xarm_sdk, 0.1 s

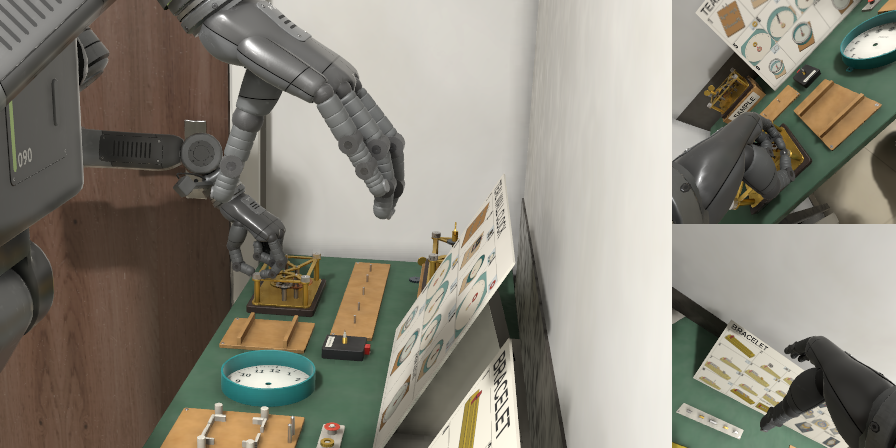R 428 -371 434, 0 0 -100, 100 0 0, 96, tips 15 -12 123, 21 106 124, 4 106 125, -13 107 122, -28 104 102. L 218 487 54, 1 1 -100, -98 20 0, 2, tips 18 -35 106, 18 -59 108, 7 -44 64, -10 -41 57, -22 -40 52. Base. Camera 540 -1077 621, -12 95 -28, 99 13 2
right.set_servo_cartesian([428.0, -371.3, 434.1, -179.9, -0.2, 89.9])
right.set_gripper_position(850)
right.move_thumb(14.9, -12.1, 123.1)
right.move_index(21.1, 105.6, 124.2)
right.move_middle(3.9, 106.3, 125.3)
right.move_ring(-12.5, 106.7, 121.6)
right.move_little(-28.1, 104.4, 102.2)
left.set_servo_cartesian([217.7, 486.8, 54.3, -179.7, 0.4, -101.4])
left.set_gripper_position(15)
left.move_thumb(18.0, -34.8, 106.0)
left.move_index(18.3, -59.0, 108.2)
left.move_middle(6.7, -43.9, 63.9)
left.move_ring(-9.7, -41.0, 57.2)
left.move_little(-21.6, -40.4, 51.8)
base.move(0.0, 0.0, 0.0)

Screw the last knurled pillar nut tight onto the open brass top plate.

right.set_servo_cartesian([427.8, -371.0, 434.5, -179.9, -0.1, 89.9])
right.move_thumb(14.9, -12.0, 123.1)
left.set_servo_cartesian([218.1, 486.0, 52.8, -179.7, 0.4, -118.9])
left.set_gripper_position(0)
left.move_thumb(20.1, -53.5, 95.3)
left.move_index(22.2, -40.1, 95.5)
left.move_middle(6.7, -44.9, 62.9)
left.move_ring(-9.7, -42.0, 56.2)
left.move_little(-21.6, -41.4, 50.8)
base.move(-0.1, 0.0, 0.0)
